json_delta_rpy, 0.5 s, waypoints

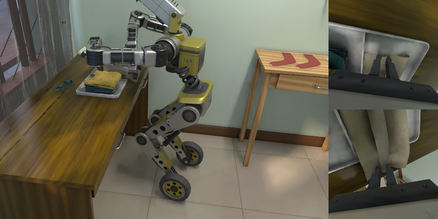R 254 48 774, 8 -42 -90, 19 -88 43, 15. L 462 89 773, 4 -24 -97, 20 -95 24, 15. Base. Camera -402 1469 1484, 27 -82 -51, -94 -34 5

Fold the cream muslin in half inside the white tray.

{"right": {"position": {"x": -2.7, "y": 7.8, "z": 1.7}, "rotation": {"roll": 7.7, "pitch": 1.7, "yaw": 0.2}}, "left": {"position": {"x": -2.6, "y": 9.2, "z": 0.8}, "rotation": {"roll": 4.5, "pitch": 1.2, "yaw": 0.0}}, "base": {"forward": -0.1, "left": 0.0, "turn_left": 0.0}}
